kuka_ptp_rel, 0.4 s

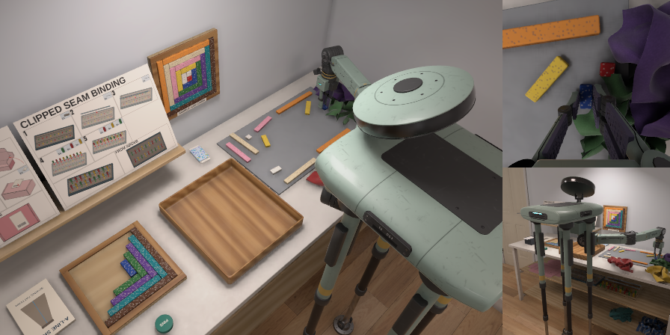R joints 67 94 -90 50 -87 92 -13, 733 -454 32, 0 0 -100, -6 -100 0, 21. Torso joints 603. Base. Camera -213 710 1203, 52 -42 -74, -61 -79 2

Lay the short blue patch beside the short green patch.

PTP_REL {A1 1.94, A2 3.67, A3 1.96, A4 5.48, A5 2.07, A6 3.29, A7 1.32}
GRIP(10.8)
